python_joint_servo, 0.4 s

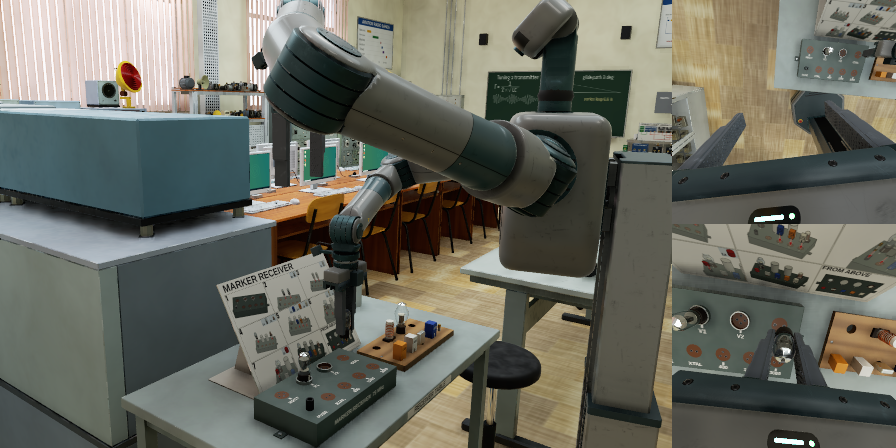R joints 80 26 -109 109 -107 71 -79, 511 -88 136, -1 -1 -100, -24 -97 1, 28. L joints 121 57 -87 118 119 -106 66, 454 300 579, 0 0 -100, 0 -100 0, 128. Torso joints 861. Base. Camera 28 1200 709, 36 -91 -21, -93 -37 2
right.servo_j([1.391, 0.456, -1.903, 1.895, -1.863, 1.248, -1.386])
right.gripper.move(0.028)
left.servo_j([2.108, 0.990, -1.525, 2.068, 2.078, -1.851, 1.158])
left.gripper.move(0.128)
torso.move(0.861)
base.move(0.000, 0.000, 0.000)

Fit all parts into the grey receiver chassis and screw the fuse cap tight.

right.servo_j([1.344, 0.259, -1.873, 1.699, -1.849, 1.251, -1.381])
right.gripper.move(0.017)
left.servo_j([2.108, 0.989, -1.524, 2.069, 2.079, -1.851, 1.160])
